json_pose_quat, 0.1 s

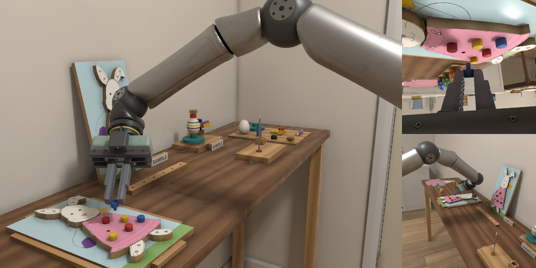R 601 192 874, -39 67 -63, -87 -50 0, 12. Camera 160 632 1129, 50 -84 -23, -86 -51 -1
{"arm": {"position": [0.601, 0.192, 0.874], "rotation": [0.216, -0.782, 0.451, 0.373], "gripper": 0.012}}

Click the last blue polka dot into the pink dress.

{"arm": {"position": [0.595, 0.214, 0.864], "rotation": [0.248, -0.752, 0.434, 0.430], "gripper": 0.000}}
